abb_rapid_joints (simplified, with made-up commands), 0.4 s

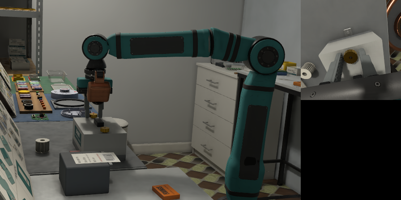R joints 9 -9 104 0 85 -103, 557 -78 103, 0 0 -100, -100 -7 0, 33. Base. Camera 708 1407 465, -22 -95 -20, -98 21 6
MoveAbsJ [8.8,-9.1,104.2,-0.1,85.0,-102.7], v10, fine, tool0;
g_MoveTo 32.9;
Set_base [0.0,0.0,0.0];

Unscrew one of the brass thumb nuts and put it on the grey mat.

MoveAbsJ [8.9,-9.1,104.2,0.0,84.8,-42.1], v10, fine, tool0;
Set_base [0.0,-0.2,0.0];
